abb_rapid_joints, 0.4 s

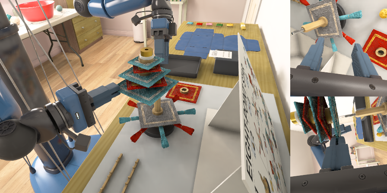R joints 28 -6 84 90 -88 168, 454 -162 210, 49 87 0, 0 0 -100, 3. L joints -6 10 96 27 -95 11, 519 66 188, 11 -47 -87, 2 88 -47, 54. Torso joints 816. Base. Camera 664 -502 473, -28 75 -59, 95 31 -6
T_ROB_R: MoveAbsJ [27.9,-6.3,83.9,90.1,-88.5,167.5], vmax, fine, tool0;
T_ROB_R: g_MoveTo 2.7;
T_ROB_L: MoveAbsJ [-6.1,10.4,95.8,27.3,-95.1,11.5], vmax, fine, tool0;
T_ROB_L: g_MoveTo 54.0;
Set_torso [815.9];
Set_base [0.0,0.0,0.0];

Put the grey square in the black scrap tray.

T_ROB_R: MoveAbsJ [42.1,-0.9,78.0,87.1,-102.4,166.6], vmax, fine, tool0;
T_ROB_R: g_MoveTo 0.3;
T_ROB_L: MoveAbsJ [-4.1,8.9,89.5,37.2,-86.4,-44.1], vmax, fine, tool0;
Set_base [-0.3,-0.2,0.0];
